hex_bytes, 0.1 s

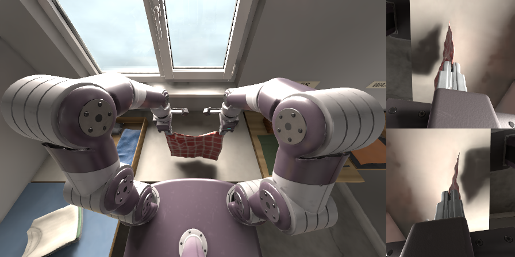R 142 522 346, 0 100 4, 0 4 -100, 2. L -117 521 345, 2 100 5, 1 -5 100, 2. Base. Head 0 55. Camera 1647, 0 82 57, 100 0 0

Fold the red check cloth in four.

7B88397BD8117F8805FEE8667C67C07EC7E67FFFFF800800800800800
